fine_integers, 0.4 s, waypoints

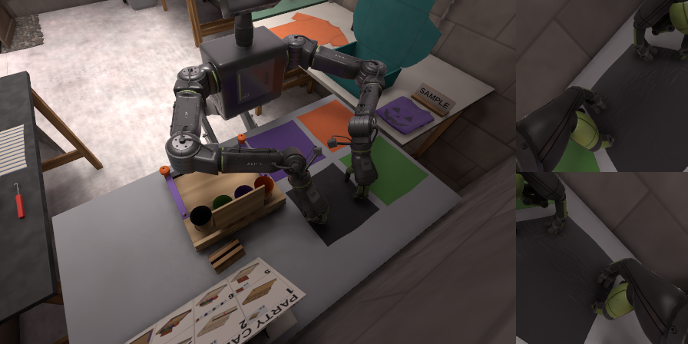R 588 -84 15, 1 0 -100, 98 20 1, 34, tips 15 24 124, 24 74 125, 6 72 124, -10 41 63, -22 40 57. L 590 97 15, 0 -1 -100, -96 28 -1, 49, tips 15 -14 124, 24 -77 125, 6 -78 125, -10 -40 66, -22 -39 59. Base. Camera 758 -413 725, -47 31 -83, 53 85 1
58825,-8426,1493,19847,24338,112,3449,1514,2365,12416,2365,7414,12537,574,7214,12442,-998,4108,6273,-2156,3998,5678,59022,9698,1465,18883,-25081,164,4863,1484,-1404,12409,2354,-7749,12540,607,-7786,12493,-1029,-3975,6604,-2162,-3915,5947,0,0,0

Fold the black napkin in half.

58797,-8464,927,19854,24349,75,4855,1500,1313,12398,2365,7707,12537,674,7714,12542,-998,4010,6581,-2156,3899,5986,58955,9685,930,18883,-25075,148,4882,1485,-1387,12513,2394,-7704,12495,604,-7815,12572,-1040,-3982,6626,-2141,-3913,5946,6,24,-1
